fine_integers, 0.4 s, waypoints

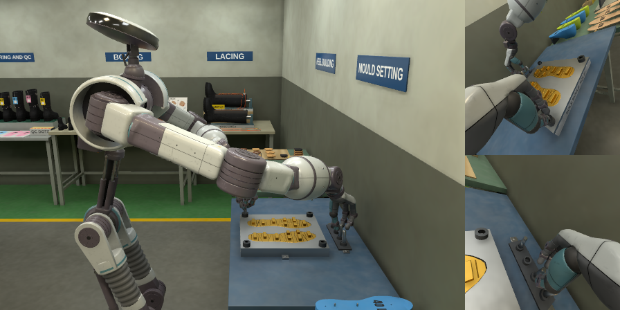R 835 -25 884, -1 0 -100, 82 57 0, 24, tips 21 36 153, 33 81 155, 9 81 154. L 462 126 909, 8 0 -100, -82 57 -7, 0, tips 22 -47 152, 34 -64 154, 9 -70 154. Base. Camera 439 -1426 1547, -2 97 -26, 100 1 -1
83526,-2484,88446,-14535,-27766,-10,2428,2113,3612,15284,3335,8072,15471,864,8088,15429,46223,12559,90947,-14286,27115,-559,0,2154,-4732,15242,3377,-6448,15414,908,-6998,15393,0,0,0

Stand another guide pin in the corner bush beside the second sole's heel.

83521,-2495,88434,-14549,-27779,110,1450,2112,4012,15284,3336,7401,15476,863,7519,15432,46236,12543,90933,-14413,27158,-716,0,2068,-6238,14679,3235,-5982,15232,833,-5955,14852,-8,4,-1
